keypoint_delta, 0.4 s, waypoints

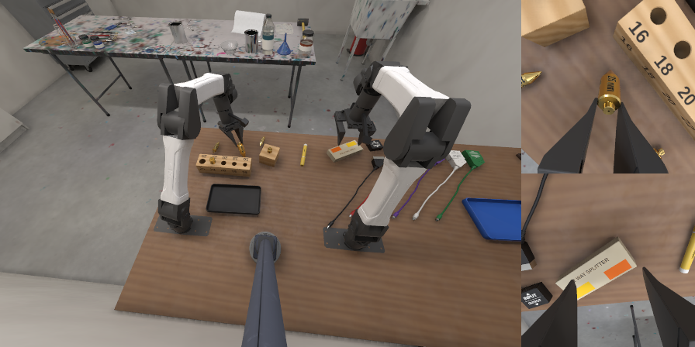R 345 509 458, 1 100 3, -100 1 2, 75. L -94 566 507, 20 94 -29, -83 1 -56, 25. Camera 1431, 0 85 53, 100 0 0

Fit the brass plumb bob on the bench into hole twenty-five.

R500500500 L496462492507505518498501511
